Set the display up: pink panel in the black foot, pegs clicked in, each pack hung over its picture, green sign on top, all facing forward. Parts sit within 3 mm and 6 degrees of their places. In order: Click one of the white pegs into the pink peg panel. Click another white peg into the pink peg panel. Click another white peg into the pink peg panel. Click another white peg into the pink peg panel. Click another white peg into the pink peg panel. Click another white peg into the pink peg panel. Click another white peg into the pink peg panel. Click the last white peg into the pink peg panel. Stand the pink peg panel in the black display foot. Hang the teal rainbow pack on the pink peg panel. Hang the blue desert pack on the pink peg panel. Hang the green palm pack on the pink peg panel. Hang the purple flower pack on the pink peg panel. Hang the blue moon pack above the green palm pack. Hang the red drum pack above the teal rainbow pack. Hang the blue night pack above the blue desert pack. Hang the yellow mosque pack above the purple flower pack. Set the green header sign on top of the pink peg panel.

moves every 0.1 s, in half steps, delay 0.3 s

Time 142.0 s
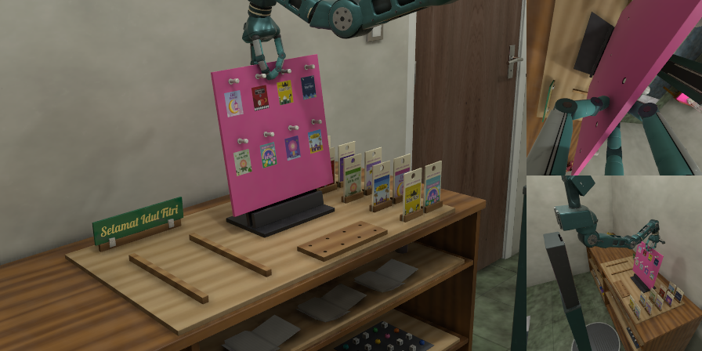C518 R500570679518594472559467426001t500484649i504502650m495503651e549533644

R500500500
R504506496
R506508494
R506504496
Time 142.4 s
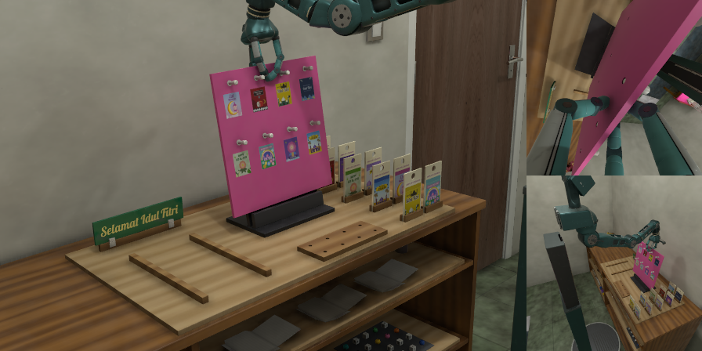C518 R499571680518594472559467426001t500484649i504502650m495503651e549531645

hold
hold
hold
R502500500
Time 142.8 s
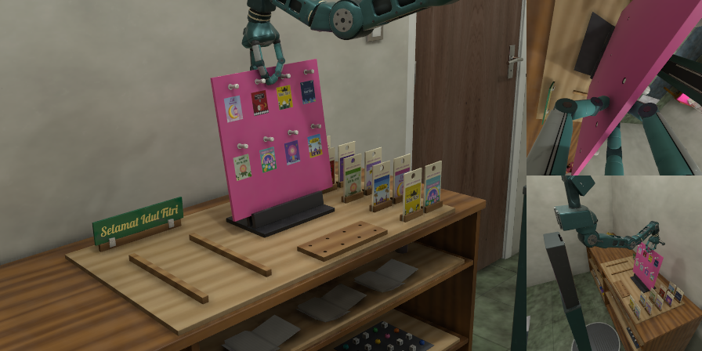C518 R500573680518594472559467426001t500484649i504502650m495503651e550534644

R502508500498502500500
R502514500
R500516502500500500500
R498516504
R498514504
